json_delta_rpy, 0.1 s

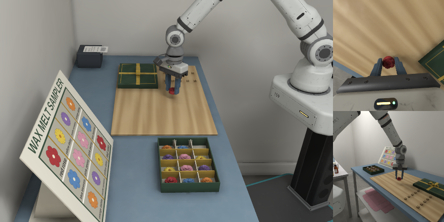R 552 -227 57, -1 0 -100, 43 -90 0, 35. Base. Camera 1108 925 721, -36 -78 -51, -92 40 4

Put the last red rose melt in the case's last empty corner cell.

{"arm": {"position": {"x": 3.2, "y": 19.3, "z": 4.8}, "grip": 0.29}}
